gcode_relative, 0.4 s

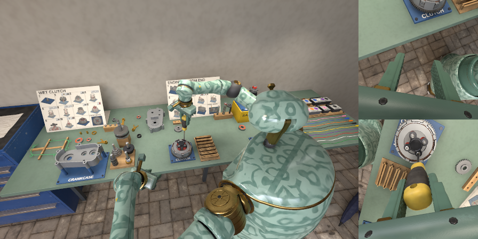R 491 -18 258, 1 -2 -100, 100 4 1, 32. L 403 274 174, 23 -63 -74, -94 -34 0, 42. Base. Camera 34 467 865, 54 -52 -67, -70 -71 -1

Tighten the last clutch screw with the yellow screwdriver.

T1 G91 G1 X-0.8 Y1.6 Z2.6 A0.4 B-0.3 C-43.6 S22.4
